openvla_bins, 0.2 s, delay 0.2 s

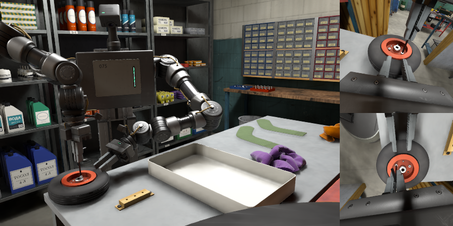R -314 154 916, 3 97 22, 79 11 -61, 4. L -251 192 957, -65 54 -53, -70 -14 70, 28. Base. Camera 460, -3 -97 -23

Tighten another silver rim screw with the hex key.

127 130 128 128 127 128 0 128 128 128 128 128 128 66 128 128 128
